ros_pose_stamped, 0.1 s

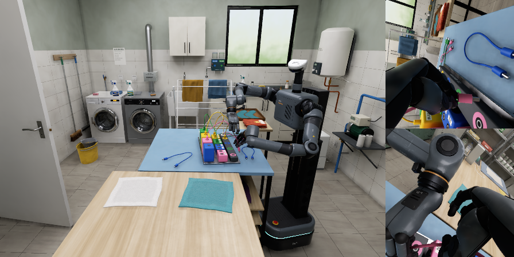R 581 147 206, 0 3 -100, 23 97 3, 20, tips 17 21 108, 26 72 109, 6 44 75, -13 41 67. L 537 123 102, 43 -38 -82, 54 83 -11, 0, tips 17 -41 124, 24 -55 125, 6 -47 125, -13 -48 121. Base. Camera 1151 1431 736, -21 -92 -34, -98 22 0
right_pose: {position: {x: 0.5811, y: 0.1470, z: 0.2062}, orientation: {x: -0.116, y: -0.993, z: -0.014, w: 0.000}}
right_gripper: {position: 0.0202}
right_thumb: {thumb_x: 0.0172, thumb_y: 0.0209, thumb_z: 0.1082}
right_index: {index_x: 0.0262, index_y: 0.0715, index_z: 0.1094}
right_middle: {middle_x: 0.0056, middle_y: 0.0438, middle_z: 0.0751}
right_ring: {ring_x: -0.0131, ring_y: 0.0406, ring_z: 0.0669}
left_pose: {position: {x: 0.5375, y: 0.1230, z: 0.1021}, orientation: {x: 0.255, y: 0.918, z: -0.133, w: 0.272}}
left_gripper: {position: 0.0000}
left_thumb: {thumb_x: 0.0167, thumb_y: -0.0410, thumb_z: 0.1243}
left_index: {index_x: 0.0242, index_y: -0.0547, index_z: 0.1252}
left_middle: {middle_x: 0.0056, middle_y: -0.0472, middle_z: 0.1247}
left_ring: {ring_x: -0.0126, ring_y: -0.0477, ring_z: 0.1212}
base: {forward: 0.0000, left: 0.0000, turn_left: 0.000}

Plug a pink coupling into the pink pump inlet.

right_pose: {position: {x: 0.5804, y: 0.1572, z: 0.2081}, orientation: {x: -0.116, y: -0.993, z: -0.031, w: 0.004}}
right_gripper: {position: 0.0310}
right_thumb: {thumb_x: 0.0173, thumb_y: 0.0131, thumb_z: 0.1095}
right_index: {index_x: 0.0269, index_y: 0.0787, index_z: 0.1103}
right_middle: {middle_x: 0.0056, middle_y: 0.0438, middle_z: 0.0752}
right_ring: {ring_x: -0.0133, ring_y: 0.0408, ring_z: 0.0669}
left_pose: {position: {x: 0.5369, y: 0.1253, z: 0.1070}, orientation: {x: 0.241, y: 0.920, z: -0.136, w: 0.279}}
left_thumb: {thumb_x: 0.0176, thumb_y: -0.0521, thumb_z: 0.1206}
left_index: {index_x: 0.0231, index_y: -0.0475, index_z: 0.1224}
left_middle: {middle_x: 0.0056, middle_y: -0.0448, middle_z: 0.1242}
left_ring: {ring_x: -0.0130, ring_y: -0.0478, ring_z: 0.1212}
base: {forward: 0.0001, left: 0.0000, turn_left: 0.000}
